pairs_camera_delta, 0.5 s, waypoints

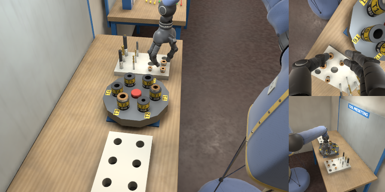R 91 -181 1150, -2 73 68, -91 27 -33, 43, tips 0 -33 176, 15 33 178, -15 32 178. Base. Camera 805, 0 -72 -70

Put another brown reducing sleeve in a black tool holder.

position x=+20 y=-38 z=+106 rotation rx=+0.7 ry=+0.1 rz=-0.1 grip=+1 thumb thumb_x=+0 thumb_y=+0 thumb_z=+0 middle middle_x=+0 middle_y=-1 middle_z=+0 | base forward=+0 left=+0 turn_left=+0.0
